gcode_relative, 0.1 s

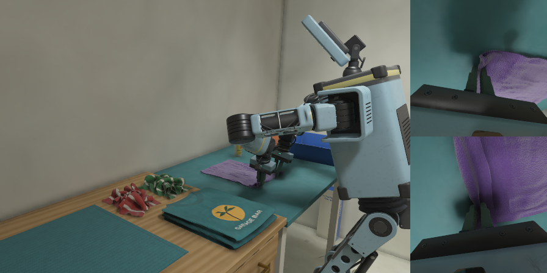R 402 -63 819, 15 19 -97, 99 0 15, 11. L 397 102 820, 15 -20 -97, 99 1 15, 8. Base. Camera -267 1374 1381, 60 -76 -24, -78 -62 2

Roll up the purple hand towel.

T1 G91 G1 X-2.5 Y0.1 Z4.9 A0.2 B0.4 C0.0 S5.5
T2 G91 G1 X-2.3 Y-0.1 Z4.6 A0.0 B1.1 C0.0 S8.2
